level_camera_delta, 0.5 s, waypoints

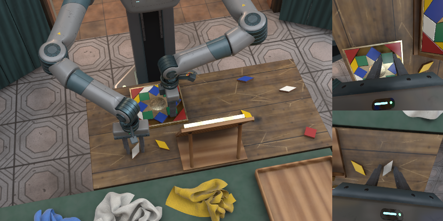R -194 1449 876, 0 100 0, -100 0 -9, 45. L -50 1440 1059, 0 100 0, 18 0 -98, 40. Base. Camera 1471, -4 81 59, 100 5 0

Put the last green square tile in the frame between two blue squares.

R501500500500500500485 L500500500500500500515 B500500500
